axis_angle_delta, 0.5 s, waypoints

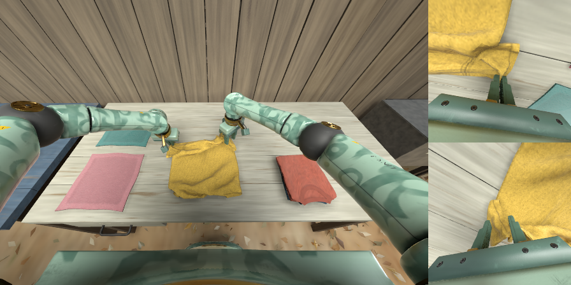R 570 -76 848, 0 0 -100, -68 73 0, 37. L 577 215 811, 26 1 -97, 0 100 1, 4. Base. Head 0 52. Camera 137 0 1380, 61 0 -79, 0 -100 0

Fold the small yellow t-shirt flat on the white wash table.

right position: 0.0 0.5 -2.0; rotation: -0.01 0.07 -1.00 0.5
left position: 0.0 0.0 0.0; gripper: 0.6
base: 0.0 0.0 0.0
